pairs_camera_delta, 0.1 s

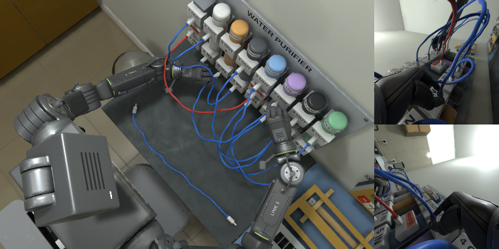R 252 -46 1023, 6 -70 71, -42 -66 -62, 4, tips 13 27 104, 13 49 105, 6 37 56, -9 35 50, -18 34 45. L 95 -171 1223, 90 1 45, -44 -20 88, 3, tips 12 -27 105, 17 -47 106, 6 -38 53, -9 -36 47, -18 -35 43. Base. Camera 1286, 0 -26 -97

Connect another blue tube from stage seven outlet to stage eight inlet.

R: position x=+2 y=-2 z=+1 rotation rx=-0.3 ry=-0.5 rz=+1.2 grip=-4 thumb thumb_x=+2 thumb_y=+17 thumb_z=-6 index index_x=+2 index_y=-15 index_z=-6 middle middle_x=+0 middle_y=+1 middle_z=-2 ring ring_x=+0 ring_y=+0 ring_z=-1 little little_x=+0 little_y=+0 little_z=-1 | L: position x=+3 y=-2 z=+1 rotation rx=+0.2 ry=+0.1 rz=-0.1 grip=-3 thumb thumb_x=+6 thumb_y=-35 thumb_z=-18 index index_x=+3 index_y=+33 index_z=-21 middle middle_x=+0 middle_y=+0 middle_z=+0 ring ring_x=+0 ring_y=+1 ring_z=+0 little little_x=+0 little_y=+0 little_z=+1 | base forward=+0 left=+0 turn_left=+0.0
